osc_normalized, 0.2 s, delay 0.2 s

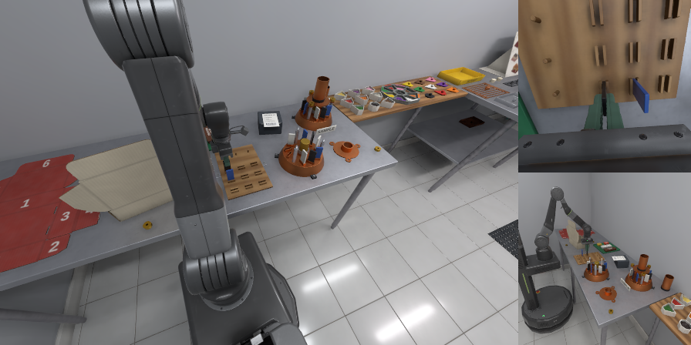R 446 -147 68, 0 0 -100, -99 11 0, 5. Base. Head -26 49. Camera -99 -34 636, 58 -28 -76, -43 -90 0

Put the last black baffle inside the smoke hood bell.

[0.002, -0.004, 0.082, 0.000, 0.000, 0.000, 0.89, 0.000, 0.000, 0.000, 0.000, 0.000]
